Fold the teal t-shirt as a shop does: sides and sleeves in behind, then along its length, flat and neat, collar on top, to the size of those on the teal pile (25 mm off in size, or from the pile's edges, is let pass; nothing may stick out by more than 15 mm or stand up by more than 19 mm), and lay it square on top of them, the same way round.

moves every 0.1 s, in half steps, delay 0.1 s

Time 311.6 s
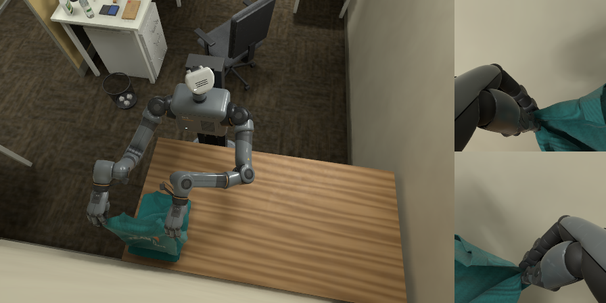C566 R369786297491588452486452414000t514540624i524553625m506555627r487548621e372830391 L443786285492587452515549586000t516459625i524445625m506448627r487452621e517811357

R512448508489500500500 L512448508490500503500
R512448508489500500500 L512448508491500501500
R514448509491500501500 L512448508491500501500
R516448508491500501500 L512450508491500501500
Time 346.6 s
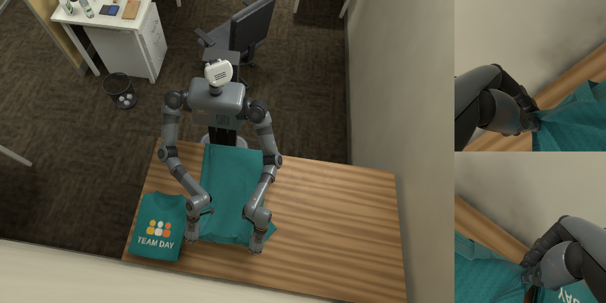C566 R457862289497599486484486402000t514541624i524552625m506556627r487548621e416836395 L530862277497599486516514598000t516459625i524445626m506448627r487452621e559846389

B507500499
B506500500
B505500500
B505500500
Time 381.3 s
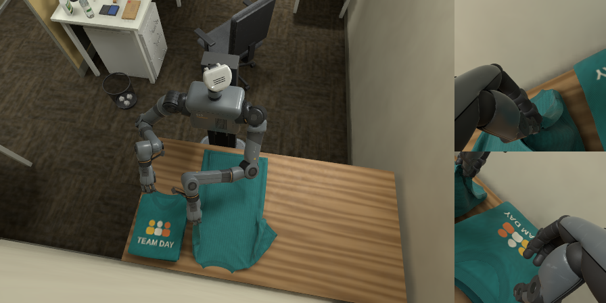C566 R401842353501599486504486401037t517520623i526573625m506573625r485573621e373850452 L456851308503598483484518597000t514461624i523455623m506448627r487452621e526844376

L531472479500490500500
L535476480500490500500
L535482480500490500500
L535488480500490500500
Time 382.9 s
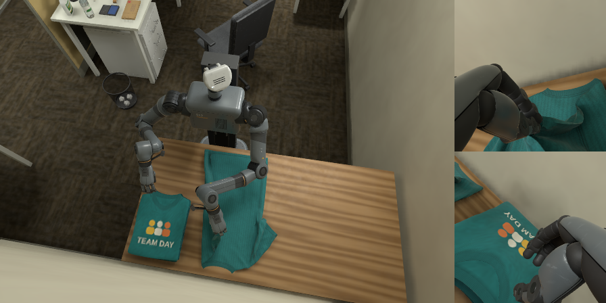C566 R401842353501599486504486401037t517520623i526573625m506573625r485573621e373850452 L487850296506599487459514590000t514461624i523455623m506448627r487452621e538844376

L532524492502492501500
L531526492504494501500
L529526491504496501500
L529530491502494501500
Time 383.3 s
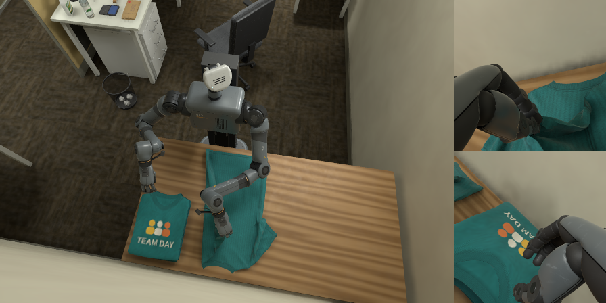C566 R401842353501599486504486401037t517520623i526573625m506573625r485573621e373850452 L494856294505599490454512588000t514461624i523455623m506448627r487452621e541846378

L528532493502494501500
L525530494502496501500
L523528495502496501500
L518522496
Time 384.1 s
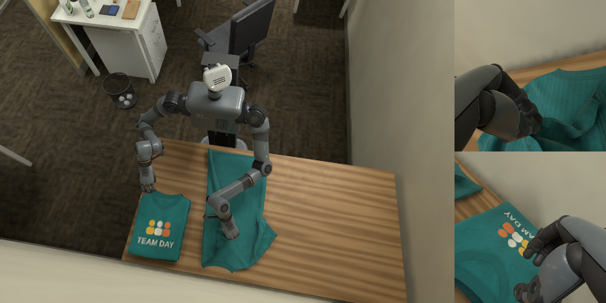C566 R401842353501599486504486401037t517520623i526573625m506573625r485573621e373850452 L502866292505600493450509586000t514461624i523455623m506448627r487452621e545849381

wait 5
L502502501
L503506503501498503500
L506514506501494503500
L508520507503494503500e506504506
L512524508504494501500
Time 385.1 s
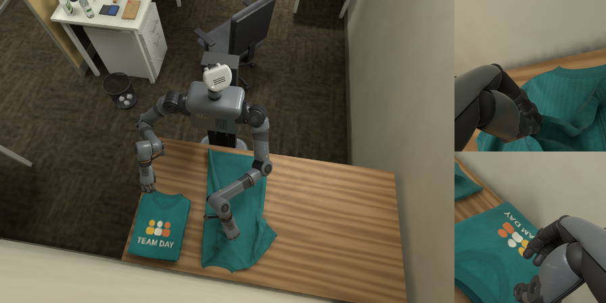C566 R401842353501599486504486401037t517520623i526573625m506573625r485573621e373850452 L502867293504600493448508585000t514461624i523455623m506448627r487452621e545849382

L514526509504492501500
L511528510503492503500
L509528510503492503500
L512528508504494501500
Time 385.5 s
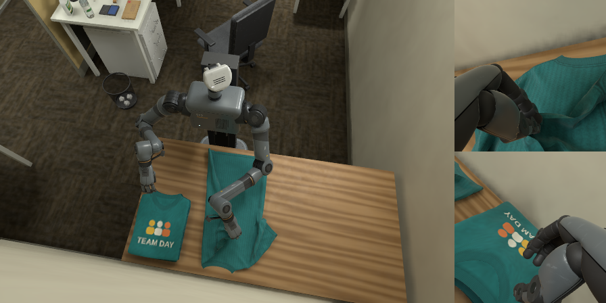C566 R401842353501599486504486401037t517520623i526573625m506573625r485573621e373850452 L505873295502600496443505582000t514461624i523455623m506447627r487452621e546851384

L513526507504494501500
L513524507503494503500
L510522508503496503500
L507518505502496501500
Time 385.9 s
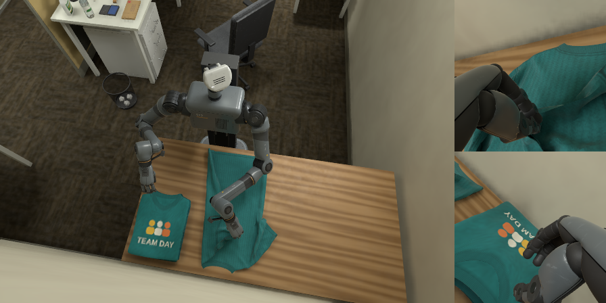C566 R401842353501599486504486401037t517520623i526573625m506573625r485573621e373850452 L507879296501600498440502580000t514461624i523455623m506447627r487452621e547853386

L504510501
hold
hold
hold
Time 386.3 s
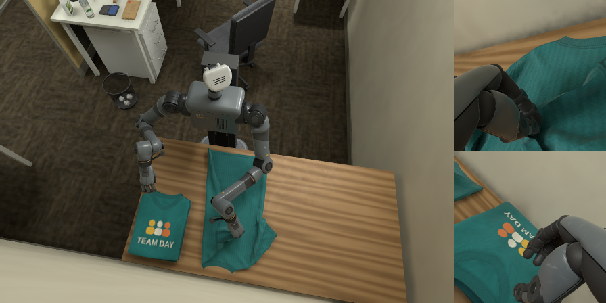C566 R401842353501599486504486401037t517520623i526573625m506573625r485573621e373850452 L508881297500600499438501579000t514461624i523455623m506447627r487452621e547854387

hold
R503500499 Lt504485495i500503499m500507496r500498500
R506500496 Lt503500499i501489503m500493499r499489501
R509500493 L500500500502500501500t502517500i502474503m500481499r498477502
R514500490 L502500501t502522500i503471501m500478500r498477500
R520500486 Lt501521500m500486499
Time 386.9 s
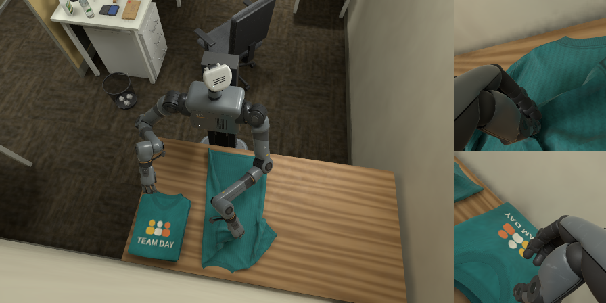C566 R402842352501599486504486401037t517520623i526573625m506573625r485573621e373850451 L508881297500600500438500579006t516464624i524444626m506440626r486441622e547854387

R523500483 Li501489499m500491499r499492498
R526500481500502500500 L502500501r499494499
R526500481
R526500481 L503498499
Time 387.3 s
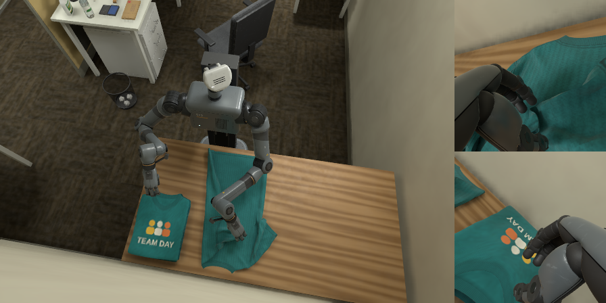C566 R406842348501599486503486401037t517520623i526573625m506573625r485573621e373849446 L508881297500600500438500579045t517484624i526422625m506423625r485424621e547854387

R526500481 L504498499
R528498482500502500500 L507498498
R528498482 L511496500500502500500
R526500480 L513494498500504500500
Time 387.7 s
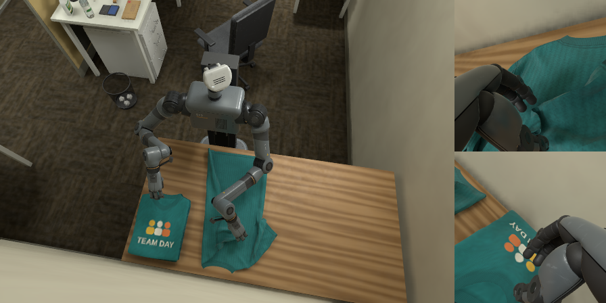C566 R412842344500599486502486401037t517520623i526573625m506573625r485573621e374849439 L509881297500600500438500579047t517485624i526422625m506422625r485422621e547854387

R526500481 L516492497500506500500
R526500481500502500500 L513490498500506500500
R526500481 L513486498500506500500
R526500481 L513478498498510499500
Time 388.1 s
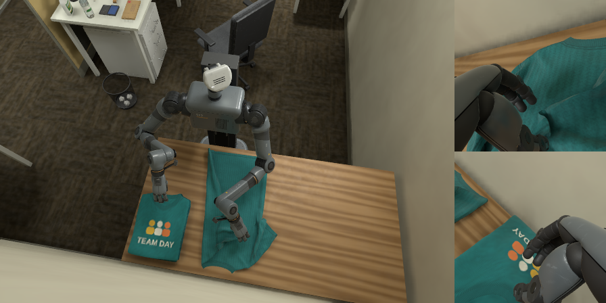C566 R418842340500599486501486401037t517520623i526573625m506573625r485573621e376849433 L512879297500600500441500581047t517485624i526422625m506422625r485422621e550853388

R526500480500502500500 L513470500496512499500
R526500481 L512464502496514499500e528490499
R528500482 L514462503496516499500
R526500481500502500500 L516462503497518497500
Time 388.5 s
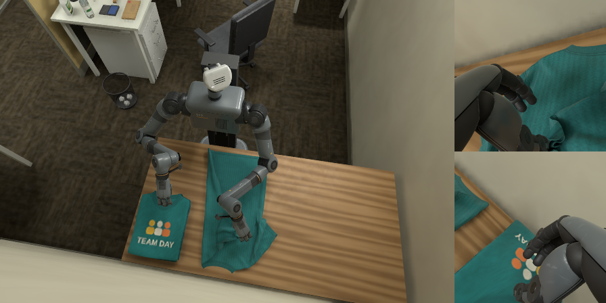C566 R423842336500599487500487401037t517520623i526573625m506573625r485573621e378848426 L515873296501600498448502586047t517485624i526422625m506422625r485422621e555852388

R526500481 L516464503496518499500
R526502481498502499500 L518468504496516499500
R526502481 L521470505498516499500
R528502482500502500500 L523470506498518499500
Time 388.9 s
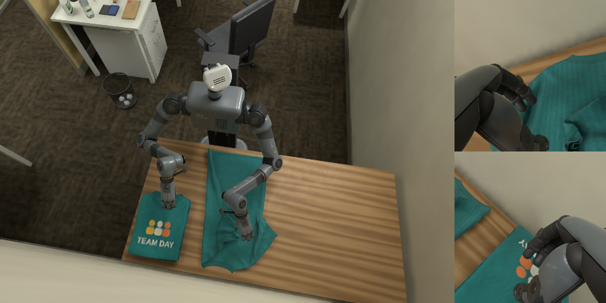C566 R429842332500599486499486401037t517520623i526573625m506573625r485573621e381848421 L519865297502600495460506592047t517485624i526422625m506422625r485422621e561851389

R526502481 L525470509498518499500
R526504481500502500500 L528470512498518499500
R526502481 L529472514498518499500
R526502481500502500500 L530472517498518499500
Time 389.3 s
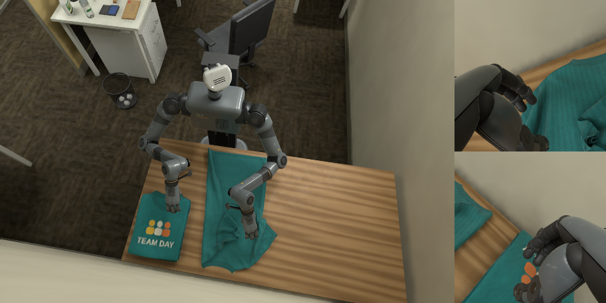C566 R435843328500599487497487401037t517520623i526573625m506573625r485573621e385847415 L524859299502600493473507596047t517485624i526422625m506422625r485422621e567849392

R526504481500504500500 L532472518498520499500
R526506481 L534472518497520501500
R526504481497502501500 L538474520499520502500
R526504481497502501500 L539474522500520500500
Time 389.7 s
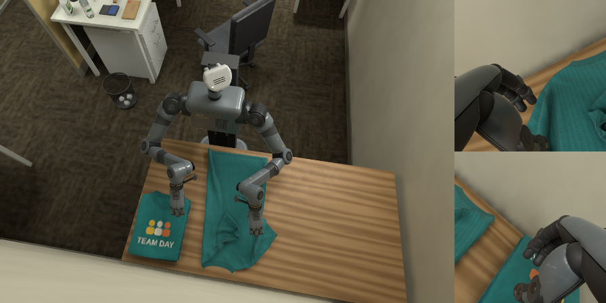C566 R440844323499599487495487401037t517520623i526573625m506573625r485573621e389847410 L531853303501600491488509599047t517485624i526422625m506422625r485422621e575848397

R526504481500504500500 L541474523500522500500
R526504481 L540474525498522499500
R525504483500502500500 L540476525498522499500
R522504486500502500500 L535478521500518500500
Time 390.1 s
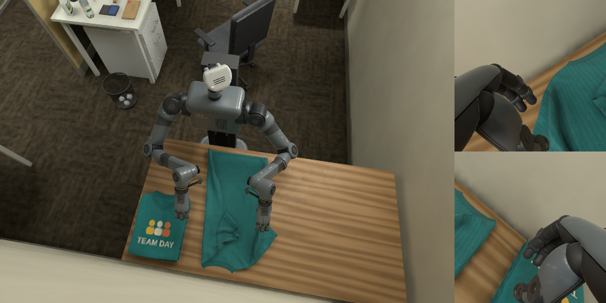C566 R446845319499599486493486401037t517520623i526573625m506573625r485573621e393846406 L539847308500600490504510599047t517485624i526422625m506422625r485422621e582846404

R517502489 L528482516499514502500
R510504491 L519490513500510500500
R505502493500502500500 L512494508500506500500
hold
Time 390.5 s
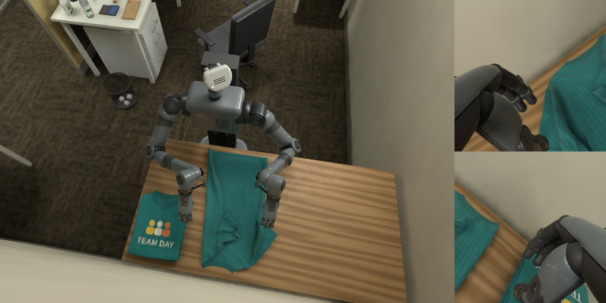C566 R450846317498599487492486401037t517520623i526573625m506573625r485573621e396845403 L545843312498599490516510598047t517485624i526422625m506422625r485422621e586845409

R502500501 L502500501
hold
hold
R497500501 L496500501502502501500
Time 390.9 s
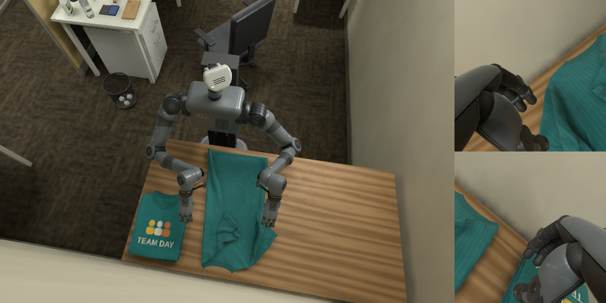C566 R450846316498599487491486401037t517520623i526573625m506573625r485573621e397845403 L546843312498599490517510598047t517485624i526422625m506422625r485422621e586845410

R495500502498498499500 L489502502503504499500
R490498503498496499500 L480504503503506499500
R486498504500496500500 L471506505504508499500
R481500506500496500500 L460510505507512498500
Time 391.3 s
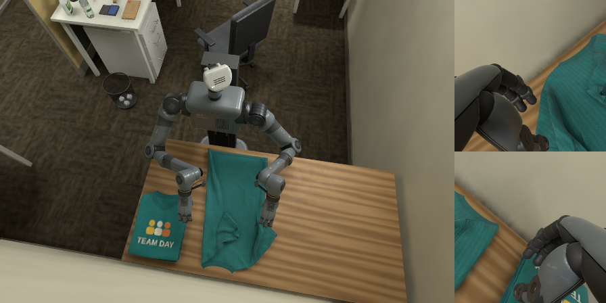C566 R449845317499599486493486401037t517520623i526573625m506573625r485573621e396845404 L543844313498600492520509598047t517485624i526422625m506422625r485422621e586844409

R478500507500494500500 L454514505508516496500
R478500509500494500500 L451516506507518498500
R478500509500494500500 L451516506507516498500
R478500509501492498500 L452516504508516496500
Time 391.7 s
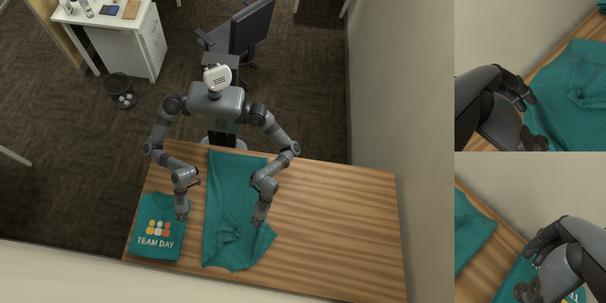C566 R444846318499599486497486401037t517520623i526573625m506573625r485573621e392846407 L533847314499600498532503595047t517485624i526422625m506422625r485422621e584844405

R476500508500492500500 L454518503508518496500
R476500508500494500500 L454520503508518496500
R478500507500494500500e478496515 L456520504507518498500
R476500507500492500500 L459520502507518498500
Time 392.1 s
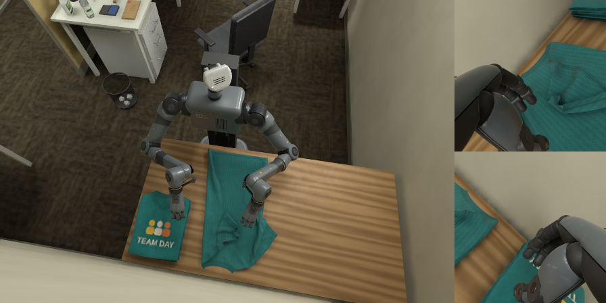C566 R439846320500599486503486401037t517520623i526573625m506573625r485573621e388846411 L523851315503600504544496590047t517485624i526422625m506422625r485422621e581843400

R476498508500492500500 L461522501508516496500
R476498508500494500500 L461522501508518496500
R476500508500494500500 L461524501506518496500
R478500509501494498500 L466526501506518496500
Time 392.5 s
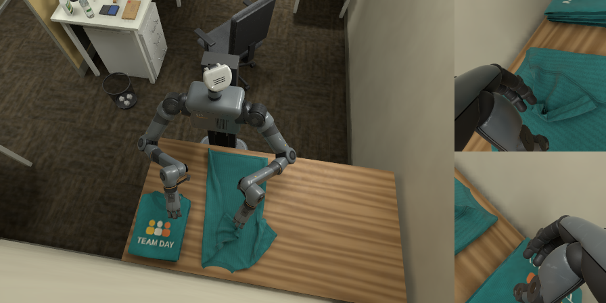C566 R434845322501599486508486401037t517520623i526573625m506573625r485573621e384846414 L515856315506599509555489583047t517485624i526422625m506422625r485422621e578843395

R478500509501494498500 L466524499506518496500
R476500508500494500500 L467526497506518496500
R476500508500492500500 L467530497506518494500
R478498507500492500500 L468530495506518494500
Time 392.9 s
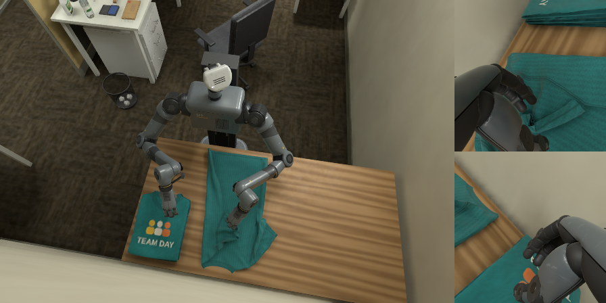C566 R429846324502599486513486402037t517520623i526573625m506573625r485573621e381846419 L508862315511599512565483574047t517485624i526422625m506422625r485422621e574843390

R478500507500494500500 L470530496506518496500
R478500509500494500500 L472530494504518495500
R478500509500494500500 L474530495504516495500
R481500506500494500500 L478526496504514495500
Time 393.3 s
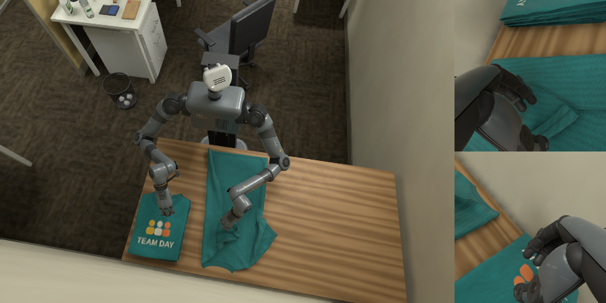C566 R424845325503599486518486403037t517520623i526573625m506573625r485573621e378845422 L501869314518597515574477564047t517485624i526422625m506422625r485422621e568842386

R484500503500496500500 L482522496503512497500
R490500503500498500500 L489514496501508498500
R495500502500498500500 L494508498501504498500
L498504499
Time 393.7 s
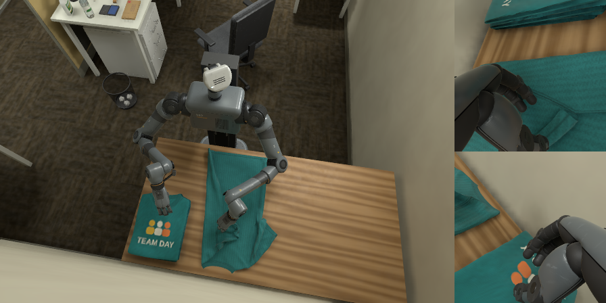C566 R421846326503599486521486403037t517520623i526573625m506573625r485573621e376845425 L498873313521597515578474557047t517485624i526422625m506422625r485422621e565842383

hold
hold
L502504501
L502510501
L502518501
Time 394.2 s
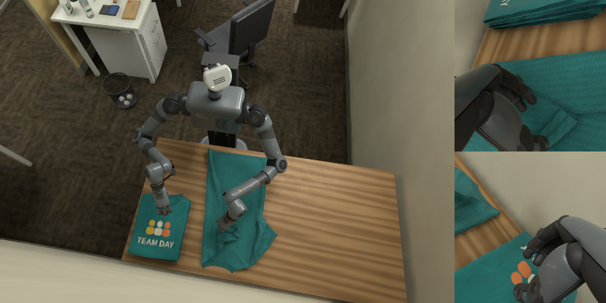C566 R421846326503599486521486403037t517520623i526573625m506573625r485573621e376845425 L498874313521596516578474557047t517485624i526422625m506422625r485422621e564842383

L500524500
L500524500499502502500
L500522500
L500518500
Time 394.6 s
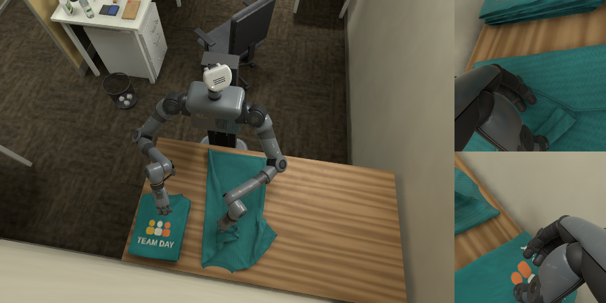C566 R421846326503599486521486403037t517520623i526573625m506573625r485573621e376845425 L498878313521597515578474557047t517485624i526422625m506422625r485422621e564844384

L500514500
L500508500
R499500502
hold
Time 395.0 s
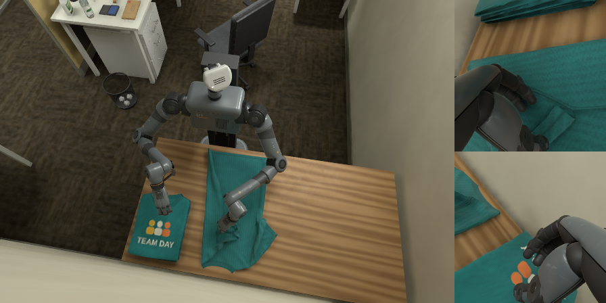C566 R421846326503599486521486403037t517520623i526573625m506573625r485573621e376845425 L498881313521597515578474557047t517485624i526422625m506422625r485422621e564844385

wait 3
L499502502
L499504502
L500504500
L500504500
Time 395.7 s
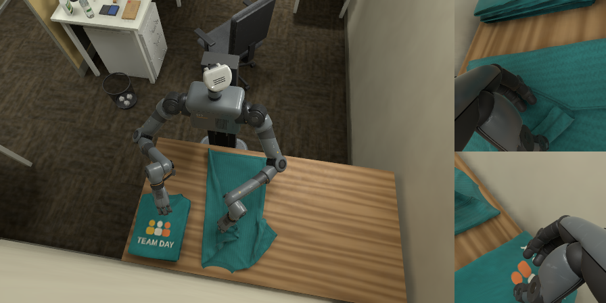C566 R421846326503599486521486403037t517520623i526573625m506573625r485573621e376845425 L498882313521597515578474557047t517485624i526422625m506422625r485422621e564845385

L500506500
L500506500
L500506500
L499506502
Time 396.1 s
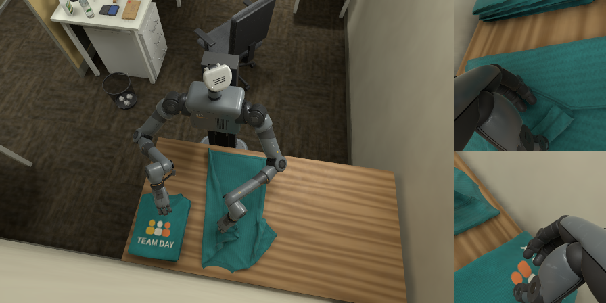C566 R421846326503599486521486403037t517520623i526573625m506573625r485573621e376845425 L498883313521597515578474557047t517485624i526422625m506422625r485422621e564845385

L499506502
L498504499
L500504500500498500500
L499504502
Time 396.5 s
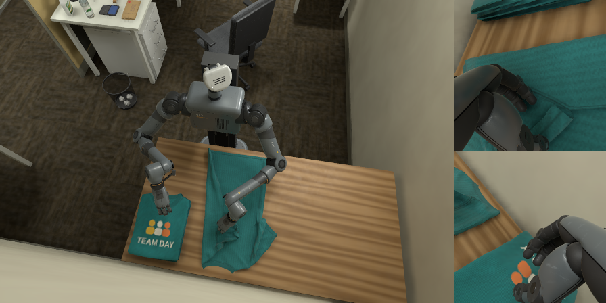C566 R421846326503599486521486403037t517520623i526573625m506573625r485573621e376845425 L498884313521597515578474557047t517485624i526422625m506422625r485422621e564845385

L499506502
hold
L500498500
hold
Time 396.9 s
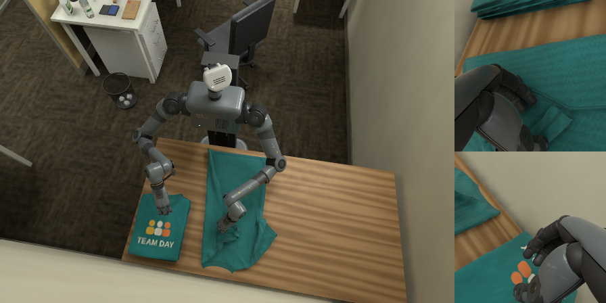C566 R421846326503599486521486403037t517520623i526573625m506573625r485573621e376845425 L498885313521597515578475557046t517485624i526422625m506422625r485422621e564846386

Lm500499500
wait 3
L502500501
L504498501
L508496503501502498500
